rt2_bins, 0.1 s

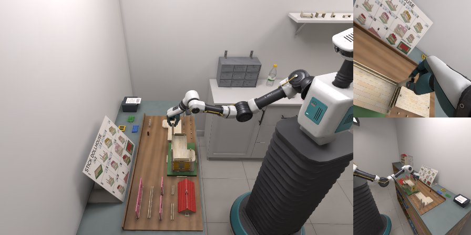R 630 -424 212, 3 -1 -100, 92 -39 3, 1, tips 15 35 125, 16 57 126, 7 45 64, -10 42 57, -22 42 52. Base. Camera 954 560 1119, -26 -73 -63, -94 33 0

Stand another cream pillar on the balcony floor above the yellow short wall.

0 128 128 126 128 128 128 254 128 128 128 128 128 128 128 128 128 128 128 128 128 128 128 128 128 128
